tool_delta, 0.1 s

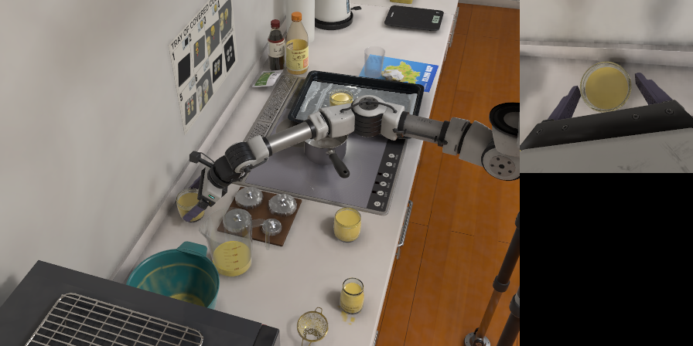R -256 1145 1140, -68 73 2, 3 0 100, 98. Base. Camera 1196, -4 67 74, 100 6 0

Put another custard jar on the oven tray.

R500500500500500500460 B500500500
